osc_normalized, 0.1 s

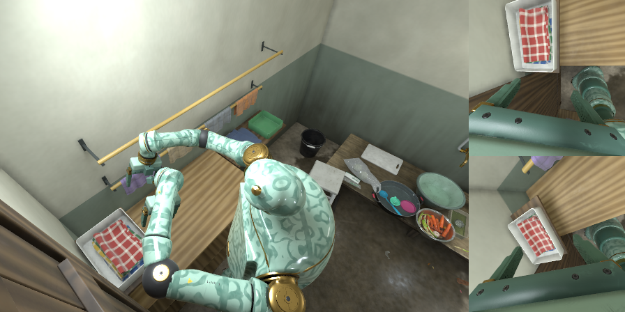R 492 -244 1411, 33 18 -93, -81 -44 -37, 100. L 402 -72 1411, 32 18 -93, -82 -45 -36, 100. Base. Camera 178 358 2275, -7 -64 -76, -100 5 4

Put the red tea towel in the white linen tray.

done
